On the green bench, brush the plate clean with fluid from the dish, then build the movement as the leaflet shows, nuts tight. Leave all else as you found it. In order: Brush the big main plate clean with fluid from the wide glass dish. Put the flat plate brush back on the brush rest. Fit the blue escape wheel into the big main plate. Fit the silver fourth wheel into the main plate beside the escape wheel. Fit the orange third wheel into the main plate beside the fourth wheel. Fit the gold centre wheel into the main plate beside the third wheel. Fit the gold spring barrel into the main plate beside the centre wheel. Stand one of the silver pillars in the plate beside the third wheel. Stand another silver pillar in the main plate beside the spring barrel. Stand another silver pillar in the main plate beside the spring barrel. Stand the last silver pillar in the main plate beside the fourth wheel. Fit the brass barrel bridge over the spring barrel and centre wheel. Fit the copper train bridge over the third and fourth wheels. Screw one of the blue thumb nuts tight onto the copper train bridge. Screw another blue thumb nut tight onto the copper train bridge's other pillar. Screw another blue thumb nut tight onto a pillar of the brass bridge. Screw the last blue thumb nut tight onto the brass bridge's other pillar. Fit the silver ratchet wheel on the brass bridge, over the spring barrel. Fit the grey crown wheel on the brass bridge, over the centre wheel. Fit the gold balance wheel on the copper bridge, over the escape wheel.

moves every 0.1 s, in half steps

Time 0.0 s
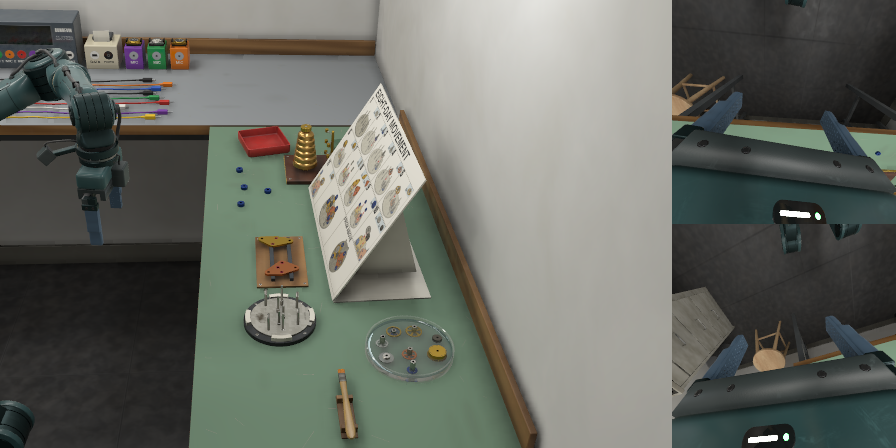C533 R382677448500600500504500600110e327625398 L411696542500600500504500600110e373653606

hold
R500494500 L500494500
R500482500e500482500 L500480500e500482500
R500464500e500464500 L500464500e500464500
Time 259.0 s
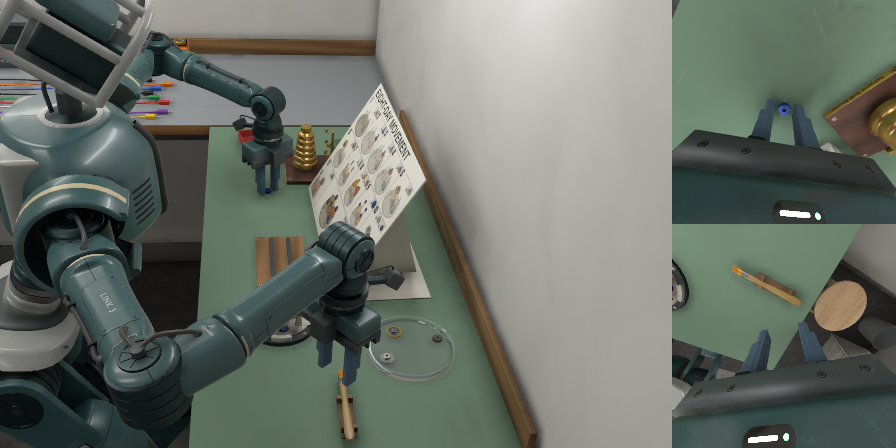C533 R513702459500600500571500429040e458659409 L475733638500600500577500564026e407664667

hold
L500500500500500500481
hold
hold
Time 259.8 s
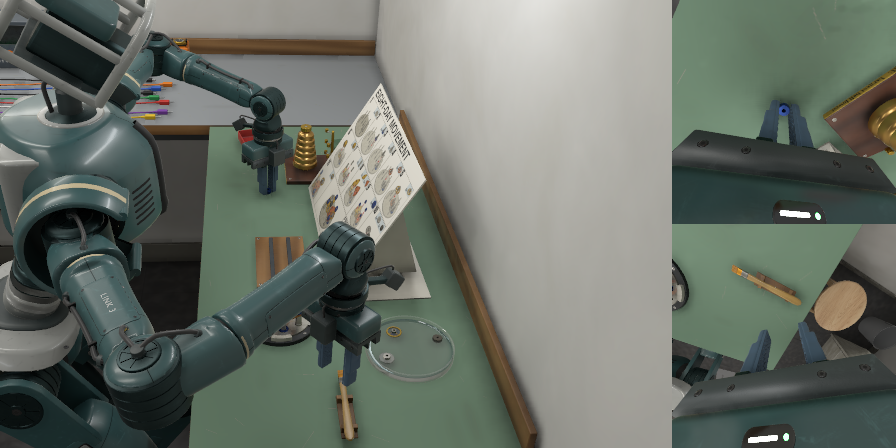C533 R513702459500600500571500429040e458659409 L475733639500600500577500564014e407664667

L500474500
L500468500
L500468497500498500500
L501466486500492500500
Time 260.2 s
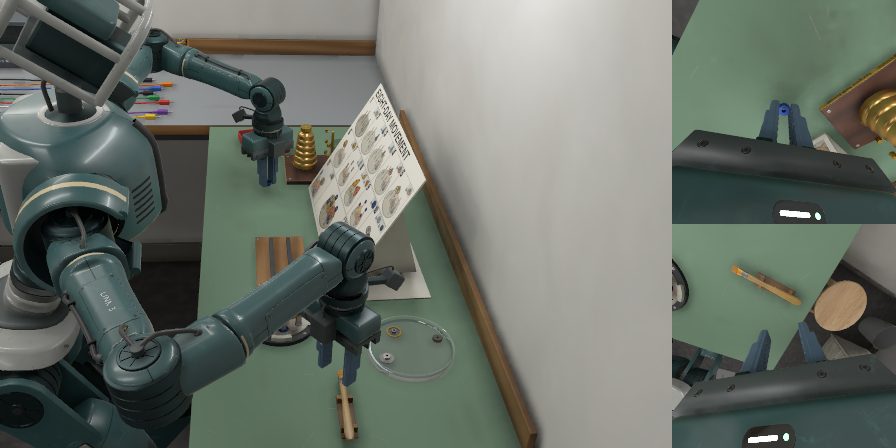C533 R513702459500600500571500429040e458658409 L475727638500600500576500565014e406662667

L501466469500484500500
L505464441500470500500
L506464415499456501500
L505466400500448503500e564486487
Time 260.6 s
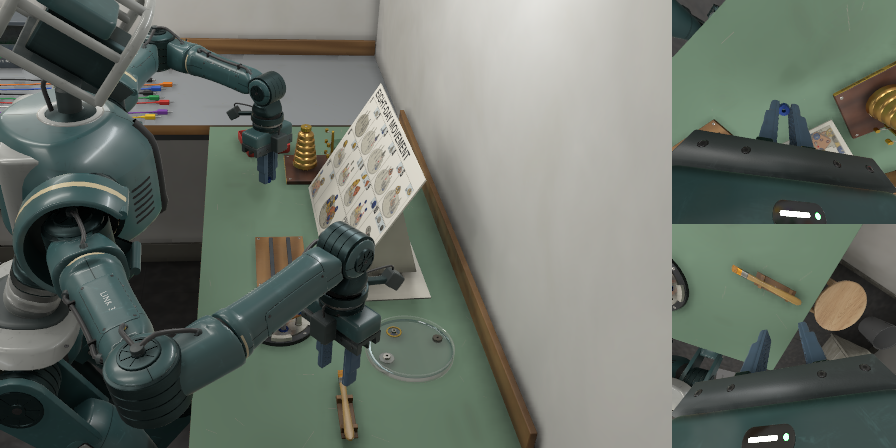C533 R513702459500600500571500429040e458658409 L476719626500600500560500580014e412661666

L506472394500442503500e574482483
L506478391499442501500e580482475
L507482390500440500500e588488468
L508484391500440500500e591488460
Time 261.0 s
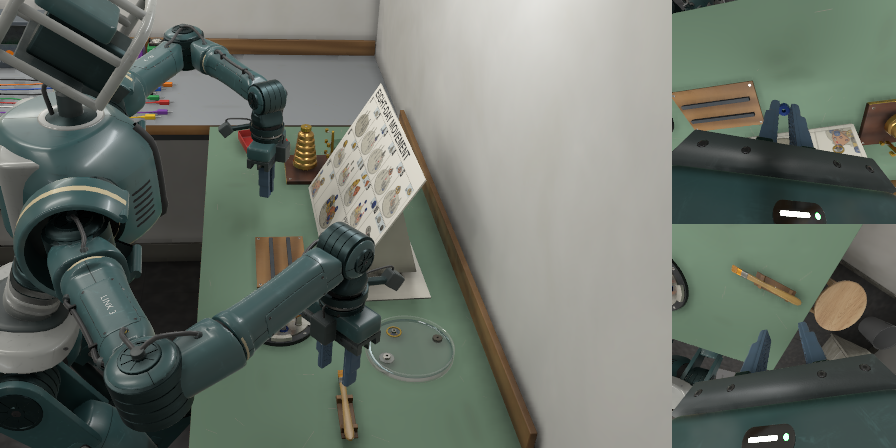C533 R513702459500600500571500429040e459659409 L478714602500600501520499598014e431657660

L506486391499442501500e591482448
L506490391499440501500
L508490391500440500500
L508492391499440499500
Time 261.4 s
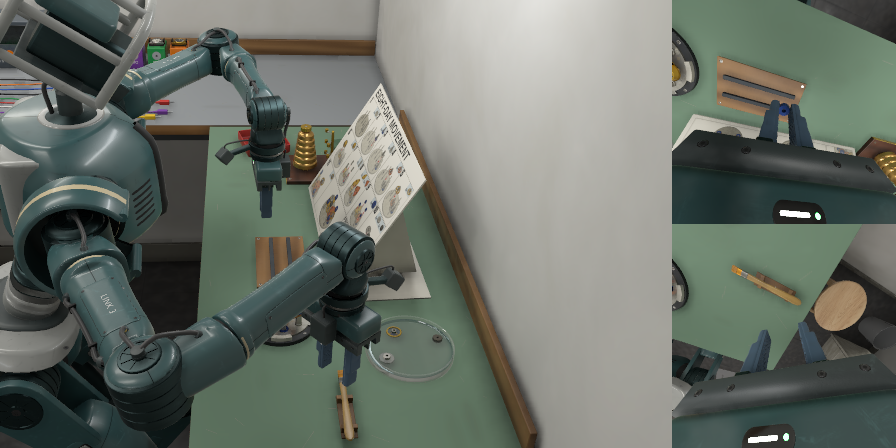C533 R513702459500600500571500429040e458659409 L479711578499600501476499597014e451654647

L507496390499440499500
L507498390500442500500
L507500390500442500500
L507506390499440499500e553490399
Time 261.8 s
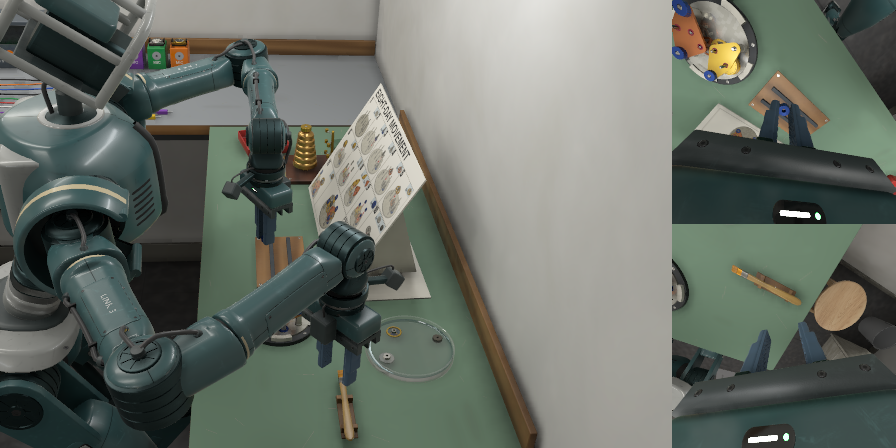C533 R513702459500600500571500429040e459659409 L481710553500600501436499577014e467652626

L508512394499442499500e544494400
L508522408500450500500e533506412
L506532427500460500500e523514430
L503534459499476499500
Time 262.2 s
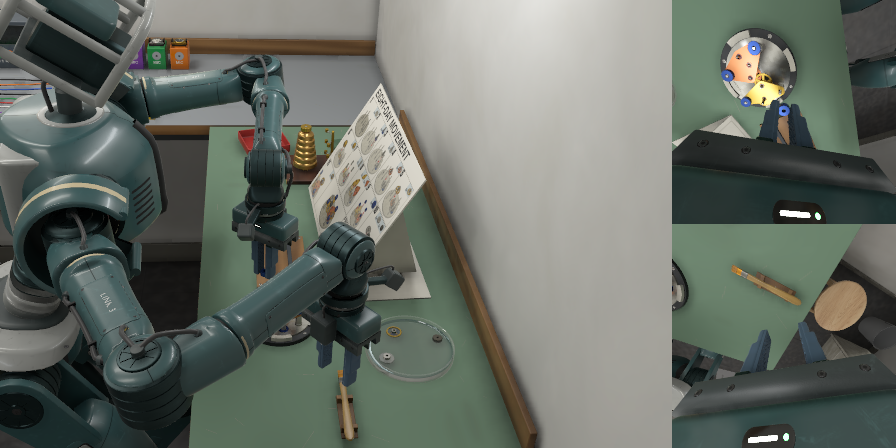C533 R513702459500600500571500429040e458659409 L482715533500600501412499548014e475652607

L502530485
L501518499
L500506500499500501500
hold
